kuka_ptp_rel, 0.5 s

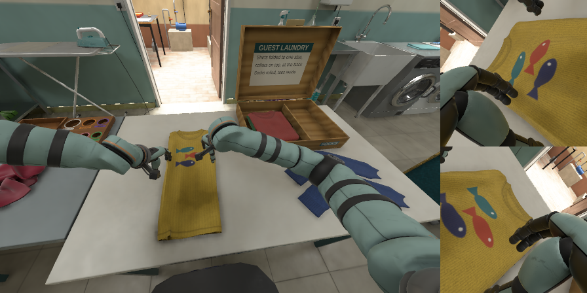R joints 66 35 -49 108 69 -106 89, 529 -35 884, 0 0 -100, 96 27 0, 60, tips 12 3 105, 18 75 105, 3 76 105. L joints 113 63 -116 122 57 -48 100, 497 130 875, 0 0 -100, -93 38 0, 60, tips 13 -3 105, 18 -75 105, 4 -76 106. Torso joints 196. Base. Head -9 37. Camera 176 -13 1314, 66 -12 -74, -15 -99 3

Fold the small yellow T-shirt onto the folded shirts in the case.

R: PTP_REL {A1 -4.55, A2 -1.63, A3 -3.62, A4 2.58, A5 -6.58, A6 -1.74, A7 7.41}
R: GRIP(60.1)
L: PTP_REL {A1 -4.86, A2 -6.27, A3 2.03, A4 -3.64, A5 -0.91, A6 -8.67, A7 13.14}
L: GRIP(60.0)
